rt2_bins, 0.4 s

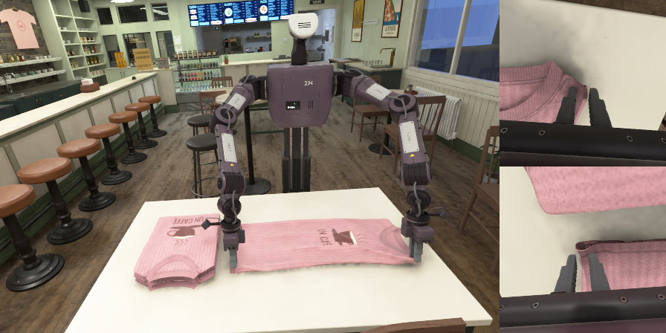R 666 -280 39, 22 2 -97, -97 -6 -22, 16. L 645 335 40, 22 1 -98, 97 6 22, 16. Base. Camera 1416 -132 752, -90 -8 -42, -6 100 -7

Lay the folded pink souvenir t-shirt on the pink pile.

0 114 127 174 126 151 128 153 112 127 173 126 151 128 148 128 128 128
